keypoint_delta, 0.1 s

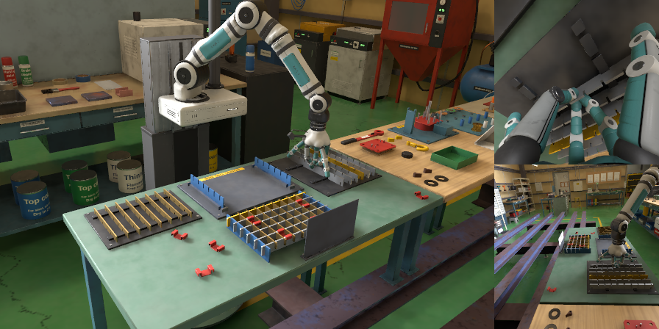R 281 676 1509, 0 100 0, 81 0 59, 2, tips 0 -8 146, 107 -34 134, 6 7 147, -6 7 148, -106 -34 135. Base. Camera 703, 1 41 91, 100 -3 0

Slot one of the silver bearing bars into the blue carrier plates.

R500494500504500502497500497t500511493i494502504m492490493r508491493l506502504
